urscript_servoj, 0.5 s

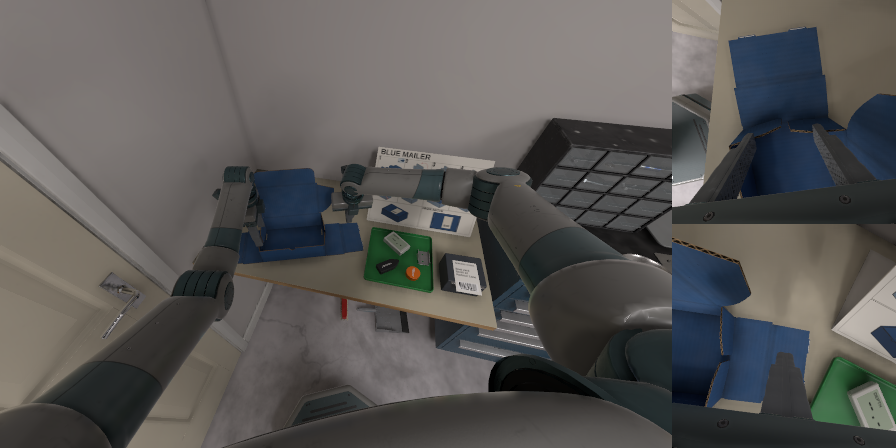R joints 67 30 -90 84 56 -70 65, 709 -190 102, 28 -4 -96, -10 -100 1, 0. L joints 45 -3 -12 57 6 -101 97, 725 143 81, 1 1 -100, 100 -9 1, 78. Torso joints 924. Base. Head -12 50. Camera 126 -17 795, 63 -13 -77, -21 -98 0
servoj([1.1726, 0.5311, -1.5711, 1.4582, 0.9733, -1.2186, 1.1386]) # right
rq_move(255) # right
servoj([0.7778, -0.0564, -0.2081, 0.9927, 0.1005, -1.7601, 1.6905]) # left
rq_move(99) # left
set_torso([0.924])
set_base([0.000, 0.000, 0.0000])
set_head([-0.2092, 0.8730])

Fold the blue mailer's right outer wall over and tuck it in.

servoj([1.0714, 0.6088, -1.5957, 1.3931, 0.9449, -1.0811, 1.0581]) # right
servoj([0.7811, -0.0765, -0.2124, 0.9565, 0.0978, -1.7334, 1.6945]) # left
rq_move(91) # left
set_base([0.000, 0.000, -0.0002])
